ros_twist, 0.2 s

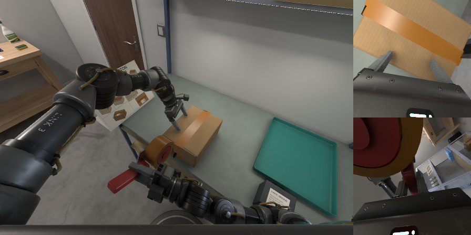R 278 137 1146, 36 92 14, -39 29 -87, 22. L 595 -30 1000, -18 -44 -88, -92 38 0, 100. Base. Head 0 49. Camera 126 0 1573, 65 0 -76, 0 -100 0

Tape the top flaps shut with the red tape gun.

right_twist: {linear: {x: 0.000, y: 0.003, z: 0.014}, angular: {x: 0.00, y: 0.00, z: 0.00}}
right_gripper: {position: 0.000}
left_twist: {linear: {x: 0.000, y: 0.000, z: 0.000}, angular: {x: 0.00, y: 0.00, z: 0.00}}
left_gripper: {position: 0.100}
cmd_vel: {linear: {x: 0.000, y: 0.000}, angular: {z: 0.00}}
head: {pan: 0.00, tilt: 0.00}
